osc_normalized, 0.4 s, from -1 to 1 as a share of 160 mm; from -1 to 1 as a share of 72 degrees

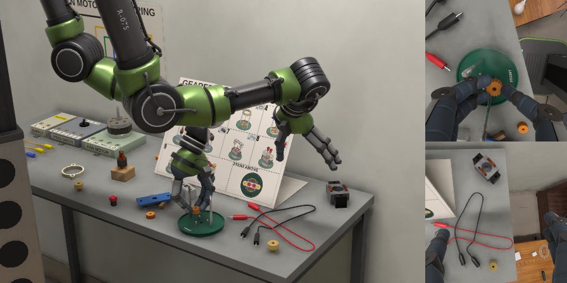R 558 -222 181, 34 0 -94, 39 -91 14, 126, tips 0 -75 146, 12 74 147, -12 74 147. L 325 -87 63, 4 -6 -100, -100 0 -4, 11, tips 0 15 145, 12 -14 146, -12 -14 146. Base. Camera -336 -1391 855, 44 81 -39, 87 -50 -4

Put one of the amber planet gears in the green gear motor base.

[0.000, 0.000, 0.000, 0.000, 0.000, 0.000, -1.00, 0.000, 0.000, 0.000, 0.000, 0.000, 0.000, 0.000, 0.000, 0.000, 0.000, 0.001, -0.054, 0.000, 0.000, 0.000, 1.00, 0.000, 0.000, 0.000, 0.000, 0.000, 0.000, 0.000, 0.000, 0.000, 0.000, 0.000, 0.000]
